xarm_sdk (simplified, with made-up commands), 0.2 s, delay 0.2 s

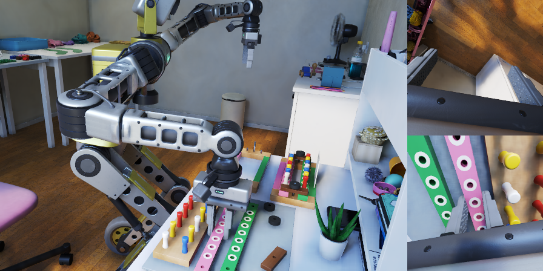R 268 -555 20, 0 0 -100, -94 33 0, 23. L 416 209 272, 0 0 -100, 0 100 0, 110. Base. Camera 199 -1128 448, 4 94 -35, 100 -2 5
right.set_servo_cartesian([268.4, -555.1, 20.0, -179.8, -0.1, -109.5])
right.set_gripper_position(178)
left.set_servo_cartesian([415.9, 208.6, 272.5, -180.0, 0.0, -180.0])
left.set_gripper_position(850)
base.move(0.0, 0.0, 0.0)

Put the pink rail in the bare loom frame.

right.set_servo_cartesian([268.2, -552.9, 45.0, -179.8, -0.1, -109.5])
right.set_gripper_position(0)
left.set_servo_cartesian([416.0, 208.5, 272.4, -180.0, 0.0, -180.0])
